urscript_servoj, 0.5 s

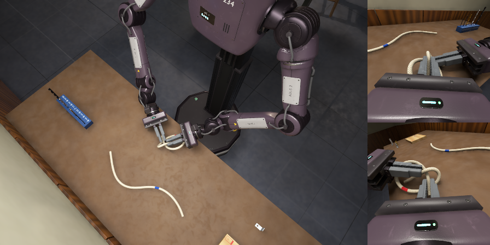R joints 29 31 -89 68 12 22 -131, 454 12 874, 42 84 -33, 87 -48 -13, 8. L joints 22 36 -96 81 45 -3 -131, 448 54 896, 81 -51 -30, -53 -85 0, 8. Torso joints 926. Base. Camera 651 310 1943, -28 -24 -93, -66 75 1
servoj([0.5028, 0.5455, -1.5449, 1.1946, 0.2056, 0.3862, -2.2889]) # right
rq_move(236) # right
servoj([0.3821, 0.6300, -1.6692, 1.4076, 0.7916, -0.0505, -2.2910]) # left
rq_move(236) # left
set_torso([0.926])
set_base([0.000, 0.000, 0.0000])

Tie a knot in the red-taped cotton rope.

servoj([0.5030, 0.5454, -1.5501, 1.1921, 0.1954, 0.3805, -2.2876]) # right
rq_move(254) # right
servoj([0.5646, 0.7422, -1.7686, 1.3818, 0.5250, 0.2691, -2.2418]) # left
rq_move(254) # left
set_base([0.000, 0.000, 0.0001])
